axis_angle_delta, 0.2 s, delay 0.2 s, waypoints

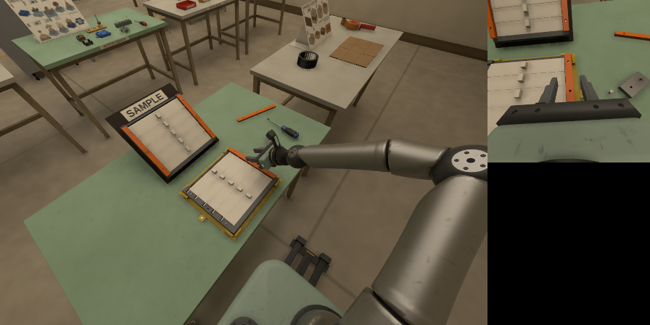R 391 486 91, -1 81 -59, 100 2 1, 44. Base. Camera -11 197 712, 45 38 -81, 64 -77 0

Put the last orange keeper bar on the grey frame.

position: 0.0 0.0 -0.1; rotation: -0.60 0.80 0.03 0.5
base: 1.3 0.0 0.0
